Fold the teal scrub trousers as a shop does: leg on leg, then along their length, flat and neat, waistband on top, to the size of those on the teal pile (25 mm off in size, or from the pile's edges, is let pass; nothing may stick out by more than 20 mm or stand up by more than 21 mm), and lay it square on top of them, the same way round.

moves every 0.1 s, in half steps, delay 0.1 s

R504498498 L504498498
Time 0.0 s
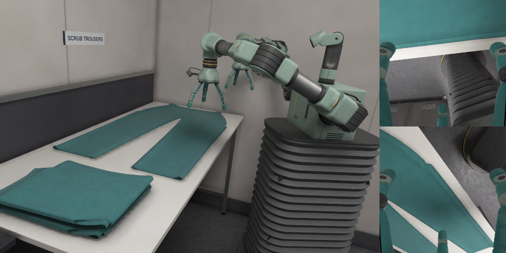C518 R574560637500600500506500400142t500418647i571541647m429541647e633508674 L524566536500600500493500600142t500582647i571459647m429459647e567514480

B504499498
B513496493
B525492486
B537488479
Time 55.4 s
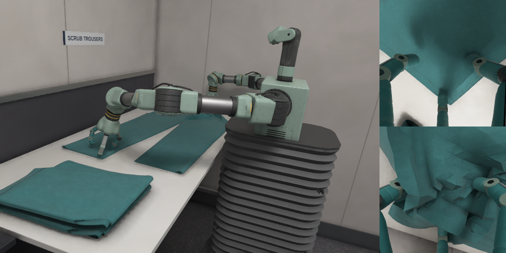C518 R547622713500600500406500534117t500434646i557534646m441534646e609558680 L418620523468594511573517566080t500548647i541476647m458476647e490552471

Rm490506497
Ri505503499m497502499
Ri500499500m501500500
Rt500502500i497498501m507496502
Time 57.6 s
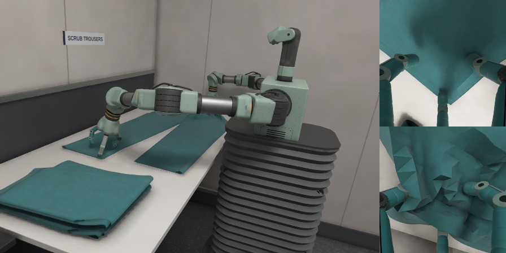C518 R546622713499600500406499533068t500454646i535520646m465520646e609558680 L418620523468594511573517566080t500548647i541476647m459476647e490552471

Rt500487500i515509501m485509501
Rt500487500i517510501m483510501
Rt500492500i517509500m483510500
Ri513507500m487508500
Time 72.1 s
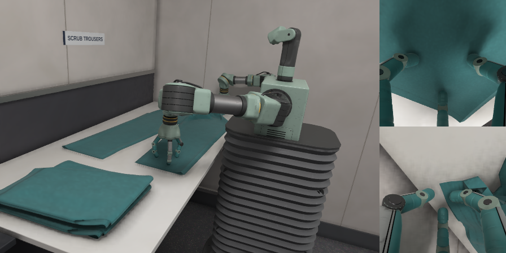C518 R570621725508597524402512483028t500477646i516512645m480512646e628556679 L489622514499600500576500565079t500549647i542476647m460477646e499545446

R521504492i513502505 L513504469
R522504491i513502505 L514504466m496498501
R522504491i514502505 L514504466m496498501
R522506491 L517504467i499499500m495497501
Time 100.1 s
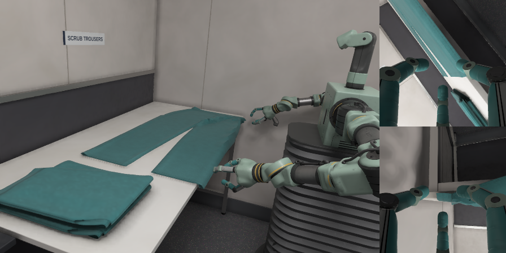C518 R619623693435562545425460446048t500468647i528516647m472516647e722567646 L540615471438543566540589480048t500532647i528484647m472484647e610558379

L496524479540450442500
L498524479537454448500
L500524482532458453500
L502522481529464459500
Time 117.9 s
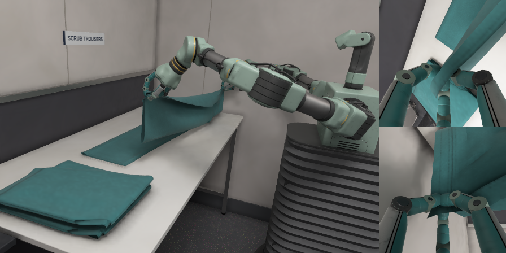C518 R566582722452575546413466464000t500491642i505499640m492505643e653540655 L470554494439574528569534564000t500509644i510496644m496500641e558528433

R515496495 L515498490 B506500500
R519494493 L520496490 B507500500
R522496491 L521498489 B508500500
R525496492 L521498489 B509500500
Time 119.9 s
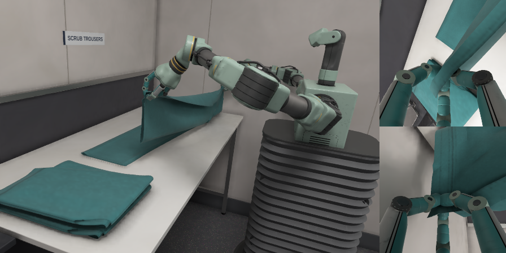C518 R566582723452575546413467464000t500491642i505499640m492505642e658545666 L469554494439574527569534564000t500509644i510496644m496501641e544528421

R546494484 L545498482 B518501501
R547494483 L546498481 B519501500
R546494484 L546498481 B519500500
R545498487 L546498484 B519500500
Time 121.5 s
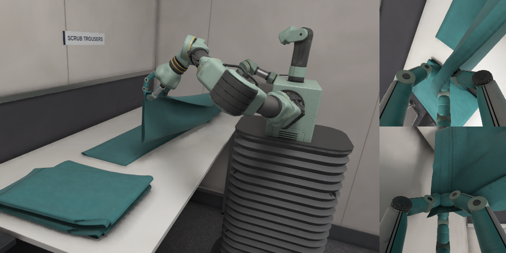C518 R566582723452575546413466464000t500491642i505499640m492505642e656561670 L469554493439574527569534564000t500509644i510496644m496501641e531531415

R530496489 L530498487 B512500500
R526496489 L528500488 B511500500
R525496492t500523484 L527498491 B510500500
R525496492 L527498491 B509500500
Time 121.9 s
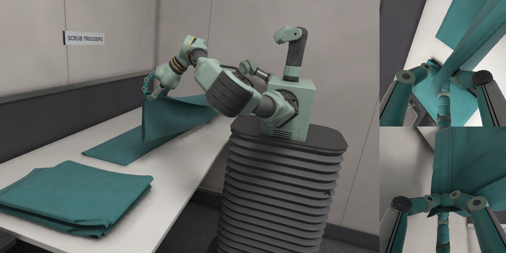C518 R566582722452575546413466464000t500491642i505499640m492505642e655563670 L470554493439574527569534564000t500509644i510496644m496501641e529532414

R521494492 L522498491 B508500500
R519496493m530482473 L520498490 B507500500
R517496494 L516498492 B506500500
R514496493 L514498493 B505500500
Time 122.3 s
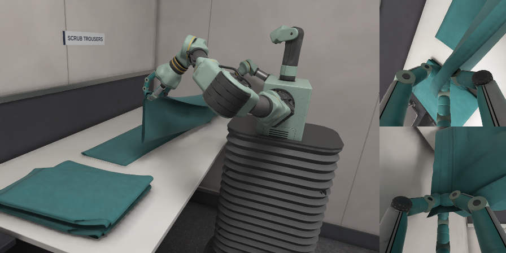C518 R566582722452575546413466464000t500491643i506499640m492506642e654565670 L470554493439574527569534564000t500509644i510496644m496501641e527532414

R511496495 L513498494 B504500500
R509496496 L511498495 B503500500
hold
hold
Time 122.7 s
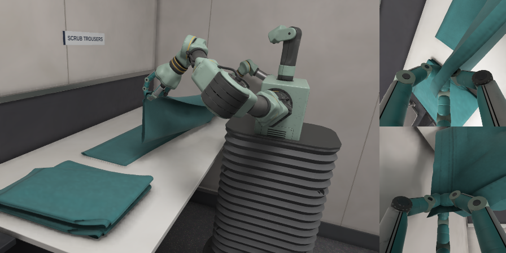C518 R566582722452575546413466464000t500491643i506499640m492506642e654566670 L470554493439574527569534564000t500509644i510496644m496501641e527532414

L504498496
hold
hold
hold
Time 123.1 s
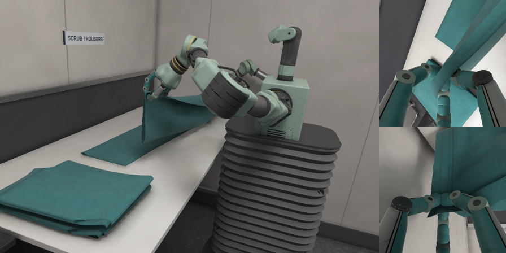C518 R567582722452575546413466464000t500491643i506499640m492506642e654566670 L470554493439574527569534564000t500509644i510496644m496501640e527532414

L501498497
hold
hold
hold
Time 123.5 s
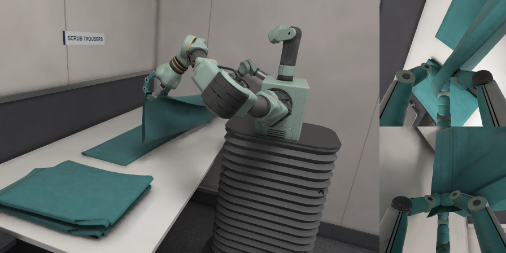C518 R566582722452575546413466464000t500491643i506499640m492506642e654566670 L470554493439574527569534564000t500509644i510496644m496501640e527532414

hold
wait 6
R486498503 L486514503500500500500
R469498509500502500500 L467530510499500498500
R454500514500504500500 L452546515
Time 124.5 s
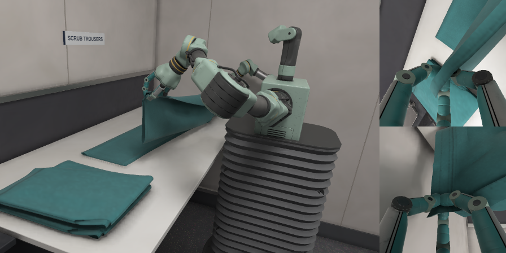C518 R563582723452575546413466464000t500491643i506499640m492506642e652564670 L466557495439575527569534564000t500509644i510496644m496501641e525533415

R450502516499504498500 L445550516499500498500
R450504516 L445550516499500498500
R454506514500504500500 L447550515501500497500
R454508516 L447552515501500497500
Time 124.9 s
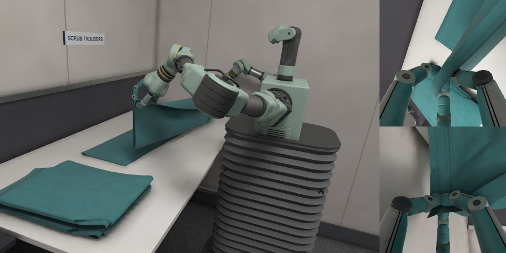C518 R555584726454576546412467466000t500491643i506499640m492506642e646558674 L458565498440576526570533563000t500509644i510496644m496501641e520535419

R454510516500504500500 L445554516501500497500
R453512517500504500500 L444556517499502498500
R454514514500504500500 L444558517499500498500
R454518514500504500500 L444560517499500498500
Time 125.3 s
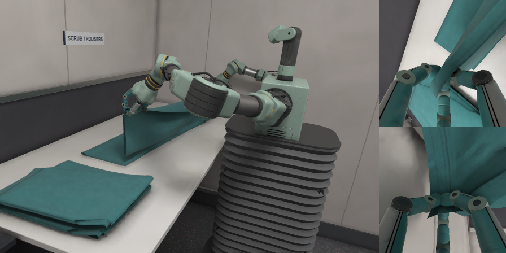C518 R547586730455576547411467468000t500491643i506499640m492506642e638553676 L447575501442577526571532563000t500509644i510496644m496501641e514537423

R455522513500504500500 L445562519499500498500
R454526516500504500500 L443562520
R456532515499506498500 L443564520499500498500
R454534516 L440566519
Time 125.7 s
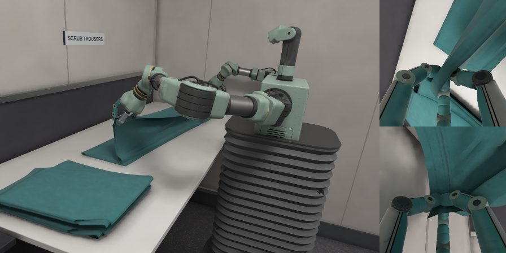C518 R539591733457576548410468471000t500491643i506499640m492506642e630549677 L437586505443578526571531563000t500509644i510496644m496501641e508541430

R458534514500504500500e442478505 L444564517499500498500e464522545
R471522510e457484504 L461544511
hold
L499504498
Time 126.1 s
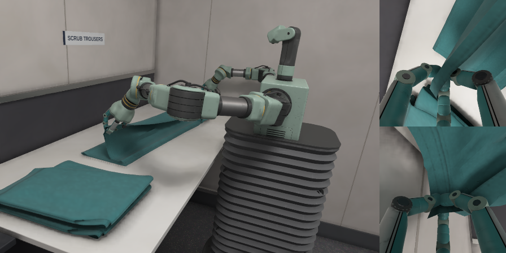C518 R533597735458576549409468472000t500491643i506499640m492506642e623547678 L429595508444579525572531562000t500509644i510496644m496501641e504544435

R505496497
hold
hold
L501498497
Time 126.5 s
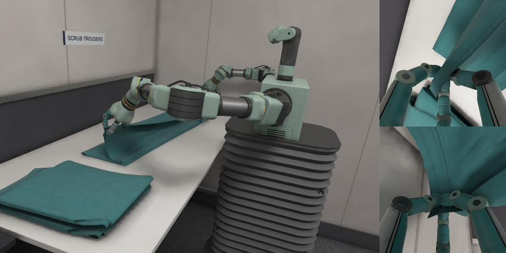C518 R533597735458576549410468472000t500491643i506499640m492506642e623547678 L429595508444579525572531563000t500509644i510496644m496501641e504544435

hold
hold
hold
hold
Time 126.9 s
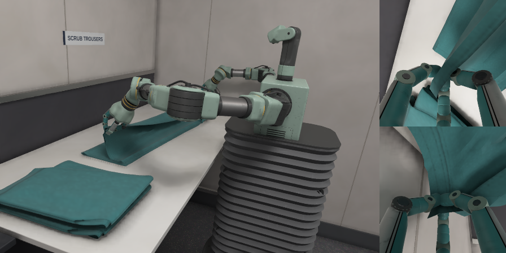C518 R533597735458576549410468472000t500491643i506499640m492506642e623547678 L429595508444579525572531563000t500509644i510496644m496501641e504544435

hold
hold
hold
hold
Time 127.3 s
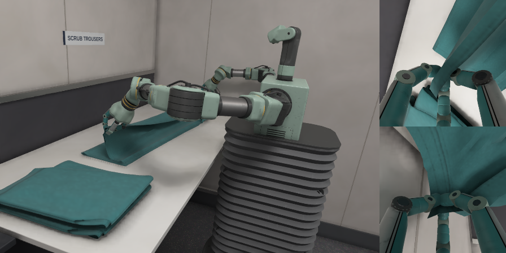C518 R533597735458576549410468472000t500491643i506499640m492506642e623547678 L429595508444579525572531563000t500509644i510496644m496501641e504544435

hold
hold
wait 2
R498504501499502498500 L482514504
R492514502 L463530512499500498500
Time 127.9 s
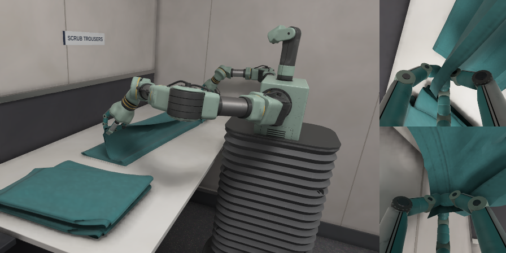C518 R533597735458576549409468472000t500491643i506499640m492506642e622547678 L429595508444579525572531563000t500509644i510496644m496501641e503544436

R487524504497504499500 L449544519
R485528505e468508503 L449544519
R485526505500504500500e470510502 L453542517499500498500
R488526504500504500500 L458538514
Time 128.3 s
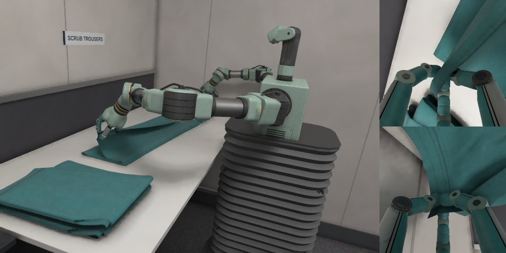C518 R530603736460577549409468475000t500491643i506499640m492506642e618547678 L419604512445580525572530562000t500509644i510496644m496501641e499548443

R488524504 L460534513499500498500
R490528503499502498500 L463534512499500498500
R490528503499504498500 L465534511
R490528503 L469532509
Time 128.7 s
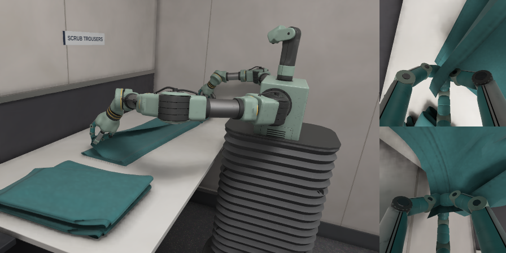C518 R528608737461578549408469476000t500491643i506499640m492506642e614549678 L413610514447581524573529562000t500509644i510496644m496501641e495552451

R490528503498504501500 L470530508499498498500
R492528502498504501500 L473526509
R494528501500506500500 L475526508
R494528501 L479524508500500500500
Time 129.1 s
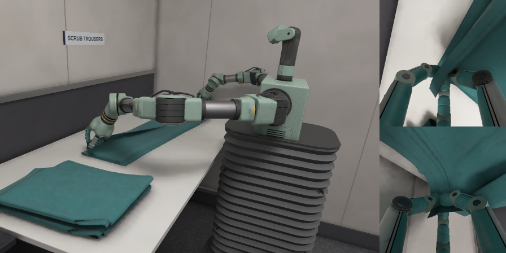C518 R526613738462578549407469479000t500491643i506499640m492506642e610550678 L408615516447582524573529562000t500509644i510496644m496501641e493555457

R494530501499504498500 L481524507
R494528501499504498500 L485520505
R496518500 L490512503500500500500
R499508498500502500500
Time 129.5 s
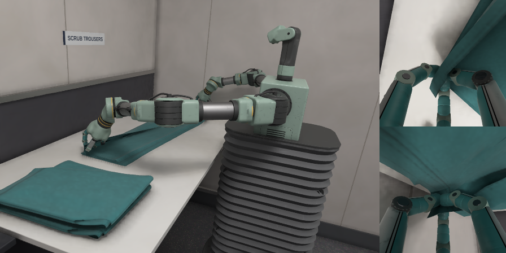C518 R524619738464579550407470481000t500491643i505499640m492506642e607552678 L405619518448582524573529562000t500509644i510496644m496501641e492558461

hold
R503496496
hold
hold
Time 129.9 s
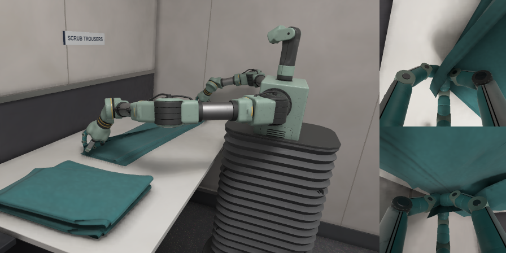C518 R525619738464579550407469481000t500491643i505499640m492506642e606552678 L405619518448582524573529562000t500509644i510496644m496501641e491559462

L521476487
L543454478e513466451
L561434470501500502500e523454430
L568430470e528452430
L568432470501500502500
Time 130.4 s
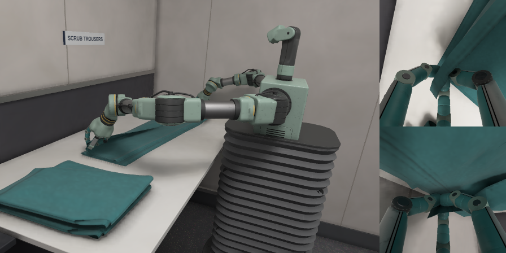C518 R524619738464579550407469481000t500491643i505499640m492506642e606552678 L411612515447581524573529562000t500509644i510496644m496501641e495552451

L567430473
L569428472501500502500
L572424473
L575422476501500502500
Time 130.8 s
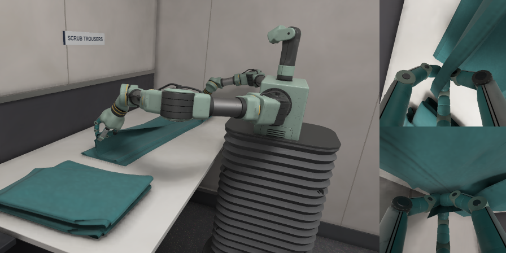C518 R524619738464579550407469481000t500491643i505499640m492506642e606552678 L423601510446581524572530562000t500509644i510496644m496501641e501545440

L576420478503500501500
L577420479503500501500
L574420478501500502500
L572420482501500502500
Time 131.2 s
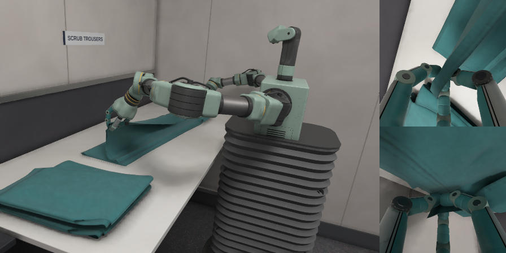C518 R525619738464579550407469481000t500491643i505499640m492506642e606552678 L435587507445580525572530563000t500509644i510496644m496501641e507540431

L570420483501500502500
L567418487501500502500
L568416488502500504500e529462479
L568414493e528458484
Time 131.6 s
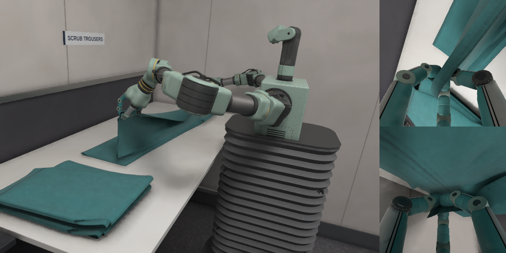C518 R524619738464579550407469481000t500491643i505499640m492506642e606552678 L447574505443578525571531563000t500509644i510496644m496501641e513534426

L567416495502500504500
L555430497
L539448498501500502500
L519478497
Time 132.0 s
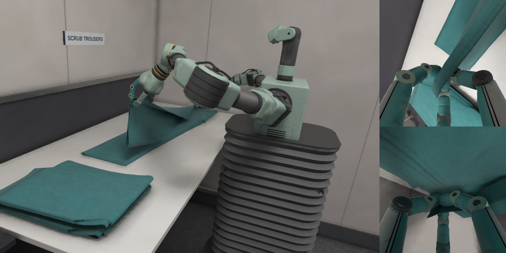C518 R525619738464579550407469481000t500491643i505499640m492506642e606552678 L457561504442577526571532563000t500509644i510496644m496501641e517529424

L503506496
L487534493
L478552491499500498500
L470562490
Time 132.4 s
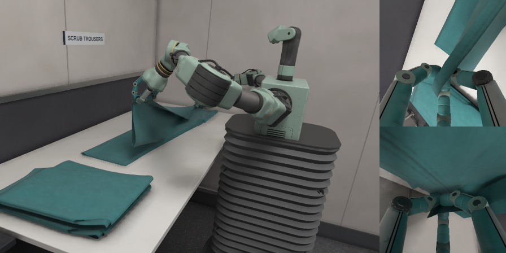C518 R524619738464579550407469481000t500491643i505499640m492506642e606552678 L457563504442577526571532563000t500509644i510496644m496501641e516531424

L465564493499500498500
L462564495
L457562499
L452562502
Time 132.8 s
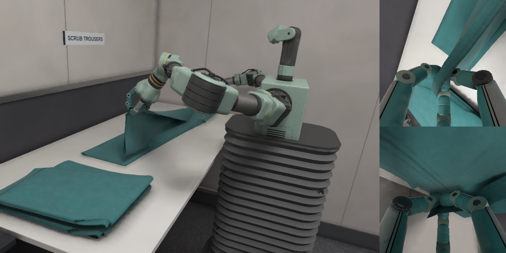C518 R524619738464579550407469481000t500491643i506499640m492506642e606552678 L450576503443578526571531563000t500509644i510496644m496501641e514536424

L445560505500500500500
L439562508499500498500
L437562512
L437562513
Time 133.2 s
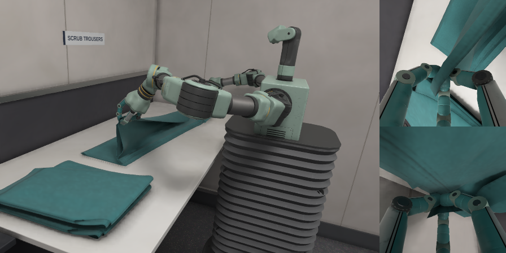C518 R524619738464579550407469481000t500491643i506499640m492506642e606552678 L441585505444579525571531563000t500509644i510496644m496501641e509541429

L438560515
L439558517500500500500e465520547
L440558519499500498500
L443558520
